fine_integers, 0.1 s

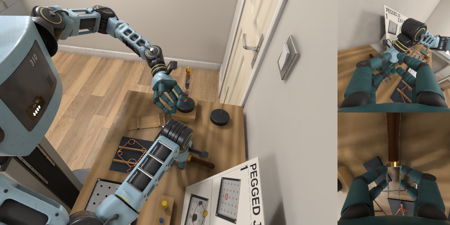R 506 -25 32, 10 26 -96, -35 -89 -28, 24, tips 18 -20 130, 19 20 130, -19 20 130, -19 -20 130. L 475 65 187, 29 -93 -23, -84 -37 40, 10, tips 18 14 131, 19 -12 130, -19 -14 130, -19 14 130. Base. Camera 457 -400 699, 1 65 -76, 100 0 1
50623,-2462,3198,-28085,5365,-778,2440,1812,-2035,13023,1857,2025,13046,-1857,2017,13046,-1857,-2036,13035,47486,6524,18716,17611,-7843,10126,980,1850,1391,13085,1857,-1209,13009,-1857,-1356,13043,-1857,1368,13048,0,0,0

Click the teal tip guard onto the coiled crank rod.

50435,-3154,3723,-25756,5002,-1273,960,1811,576,11824,1957,-2065,10548,-1757,-2086,10448,-1757,2157,10240,47245,5928,17806,17618,-7837,10129,937,1850,1351,13080,1857,-1216,13005,-1857,-1243,12999,-1857,1248,13001,-13,11,0
